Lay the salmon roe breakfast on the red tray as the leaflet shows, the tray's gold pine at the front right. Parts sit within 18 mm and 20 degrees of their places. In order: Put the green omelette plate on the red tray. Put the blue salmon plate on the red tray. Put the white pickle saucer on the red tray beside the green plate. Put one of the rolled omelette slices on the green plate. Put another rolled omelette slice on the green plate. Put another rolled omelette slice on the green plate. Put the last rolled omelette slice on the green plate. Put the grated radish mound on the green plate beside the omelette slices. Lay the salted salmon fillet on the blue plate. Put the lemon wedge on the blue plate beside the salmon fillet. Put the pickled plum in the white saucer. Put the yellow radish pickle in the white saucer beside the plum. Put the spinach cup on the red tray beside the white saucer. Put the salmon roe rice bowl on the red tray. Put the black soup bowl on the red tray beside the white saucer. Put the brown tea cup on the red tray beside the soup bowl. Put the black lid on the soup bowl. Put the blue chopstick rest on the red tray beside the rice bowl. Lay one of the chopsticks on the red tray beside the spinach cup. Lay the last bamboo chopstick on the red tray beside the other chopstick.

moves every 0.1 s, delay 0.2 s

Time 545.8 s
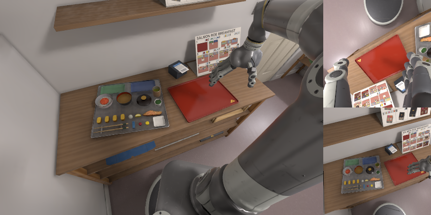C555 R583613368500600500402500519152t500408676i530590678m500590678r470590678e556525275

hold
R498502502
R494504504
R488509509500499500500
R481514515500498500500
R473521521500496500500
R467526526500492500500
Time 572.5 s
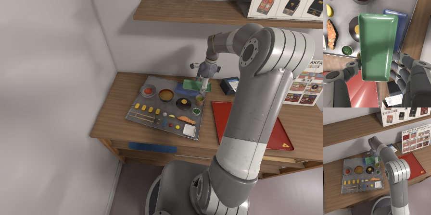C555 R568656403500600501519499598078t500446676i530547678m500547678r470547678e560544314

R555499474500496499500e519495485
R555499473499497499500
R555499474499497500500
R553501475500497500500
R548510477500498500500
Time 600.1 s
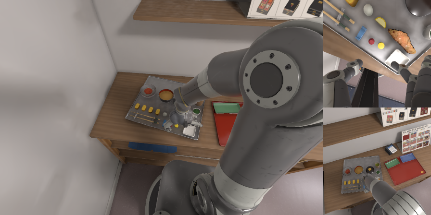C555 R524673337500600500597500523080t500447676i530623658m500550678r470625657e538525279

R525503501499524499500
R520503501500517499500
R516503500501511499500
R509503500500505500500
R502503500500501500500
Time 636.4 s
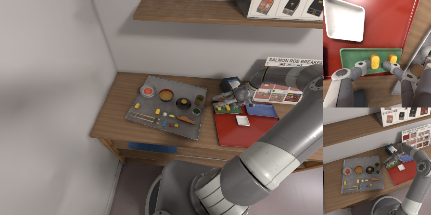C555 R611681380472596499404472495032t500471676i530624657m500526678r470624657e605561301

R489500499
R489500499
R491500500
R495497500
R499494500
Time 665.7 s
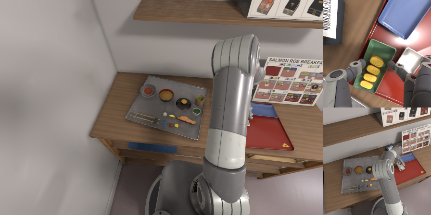C555 R618679379512599505536500407062t500455676i530622659m500540679r470618663e547554327

Rt500505499i500503497m500497499r500506495
Rm500499500
Rt500502500m500502501
Ri500505496
hold
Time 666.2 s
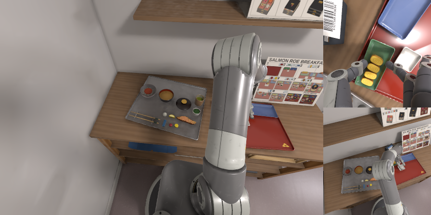C555 R618677379512599505536500407050t500461676i530621660m500534677r470624658e546553325

Rt500498502m500503501
Rt500486505m500516504
Rt500464505m500529504
Rt500454501i500499500m500545500
Rt500458496m500540496
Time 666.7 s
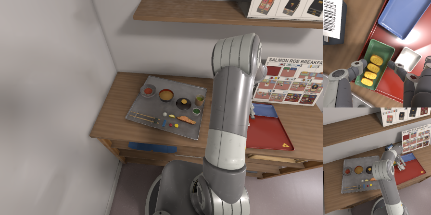C555 R618677379512599505536500407066t500455679i530625656m500544681r470625657e546553326

Rt500476495
Rt500488496i500501500m500511497
Rt500494498
hold
R500498500t500506499m500492500
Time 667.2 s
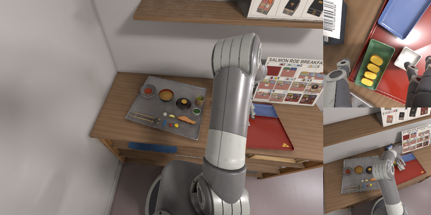C555 R618677379512599505536500407152t500411677i530626656m500589678r470625657e546553326

R500496500t500511500m500488500
R500493500t500510499m500489499
R500490500t500508499m500490499
R498485500t500507499m500489500
R495480500t500507499m500488500
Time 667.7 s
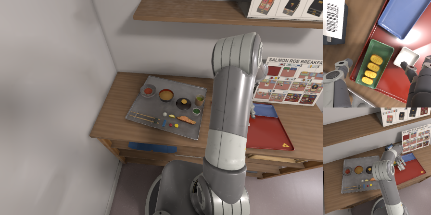C555 R618675379512599505536500407135t500419677i530624657m500577678r470625657e546552325

R489478499500499500500t500507499m500488500
R480480498t500507500m500488500
R472483497499498500500t500508500m500488500
R466487496499497500500t500508500m500488500
R463492496499497501500t500509500m500488499
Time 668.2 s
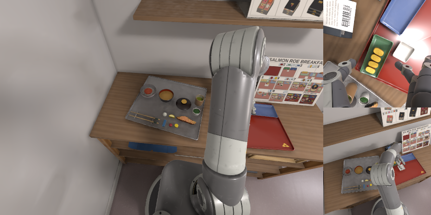C555 R611664379512599505537500407108t500429676i530624657m500560678r470625657e541546319

R462495496499497500500t500509500m500488494
R461497497500497500500t500510500m500488488
R461499497500496500500t500510500m500487484
R462500496499496500500t500510500m500491488
R462500496499497501500t500510499m500497494
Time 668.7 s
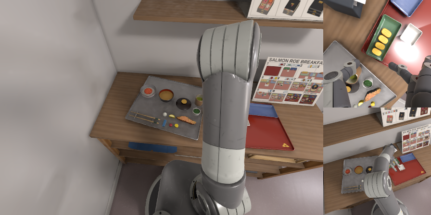C555 R591660377511599506543500410075t500441676i530624657m500539669r470625657e531539309

R461500496500497501500t500511492m500498498
R461500496500496500500t500512487
R461500496499496500500t500512484
R461500496500497500500t500509491m500498500
R462500496500497501500t500502502i500498502m500496499r500497502
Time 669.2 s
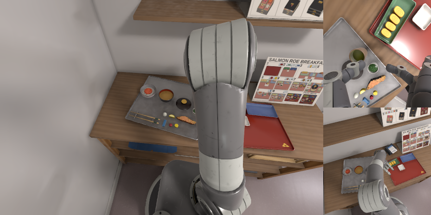C555 R569660375511599506549500413051t500458667i530624657m500532660r470625657e523536300

R462499496500497501500t500498502i500500499m500500499r500500499
R461500496499497500500t500500497m500501500r500501499
R461500496499496500500t500503495e493497489
R461500496500496501500t500499500i500503497m500499500r500500501
R463500496500497501500t500500501i500501499m500496499r500494506
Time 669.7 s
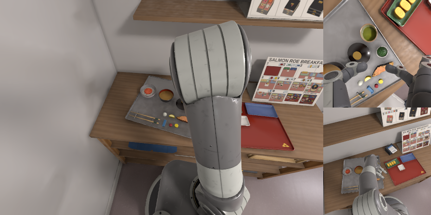C555 R547660373511599506554500416044t500464660i530620661m500531660r470625657e516534293

R461501496500497500500t500499500i500505495m500499500r500499501
R461502496500497500500t500502497i500503497m500498499r500499501
R462503496500496500500t500502498i500505496m500503501r500503497
R463505496500496500500
R463510497500497501500
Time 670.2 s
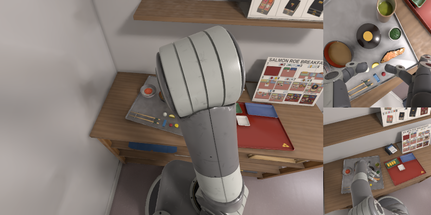C555 R525661371510599507560500420042t500464659i530618663m500529659r470623658e511533287

R465515497500497501500i500504496r500503497
R472518497i500503497r500504496
R480522497500498500500i500503497
R488523499i500505496
R495521500r500503497
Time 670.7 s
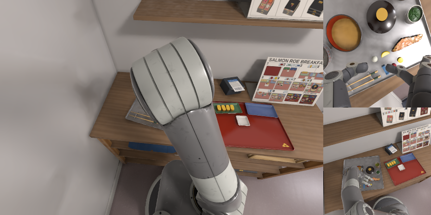C555 R507668369510599508564500423044t500465658i530621660m500532660r470622660e502536287

R499517500i500503497
R500513499
R501508500
R500504500r500503497
hold
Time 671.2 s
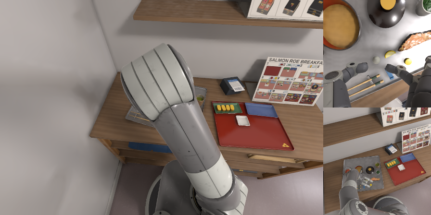C555 R505678369510599508564500424044t500465658i530625657m500532660r470621660e497541292

hold
Rr500503497
hold
Rr500503497
R500502500r500503497
R500506499r500506494
R500511499
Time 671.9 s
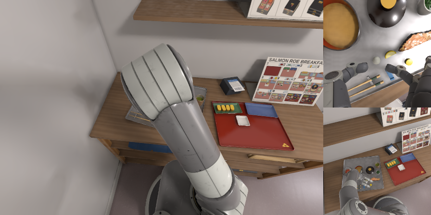C555 R505679369510599508564500424044t500465658i530625656m500532660r470618663e497542292

R501517500
R501518500
R500515500
R500509500
R500505500
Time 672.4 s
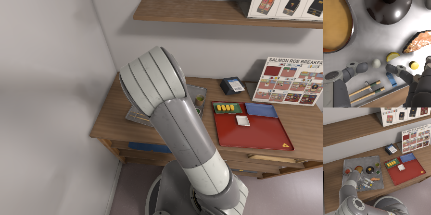C555 R505687368510599508564500424044t500465658i530625656m500532660r470619662e495545296

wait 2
R500500500r500506494
hold
Rr500506495
Rt500507500m500495500
hold
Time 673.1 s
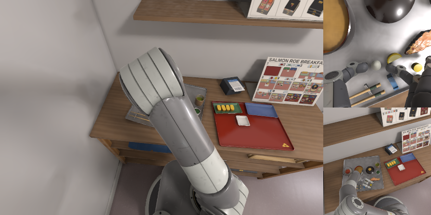C555 R505689369510599508565500424044t500465658i530625656m500532660r470619662e494546298

Rm500495500
Rt500504500m500495500
Rm500495500
Rt500503500m500495500
Rt500503499m500495500
